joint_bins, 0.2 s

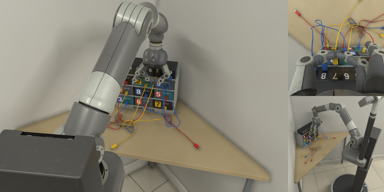R joints 25 45 18 74 -37 79 -109, 685 -154 241, -7 1 -100, 14 99 0, 0, tips 0 -11 159, 30 94 176, 0 7 162, -30 94 176. Torso joints 813. Base. Camera -419 -239 955, 80 10 -59, 12 -99 -1

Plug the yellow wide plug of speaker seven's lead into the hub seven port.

128 128 128 128 128 128 128 1 128 128 128 128 128 128 128 128 128 128 128 128 128 128 128 128
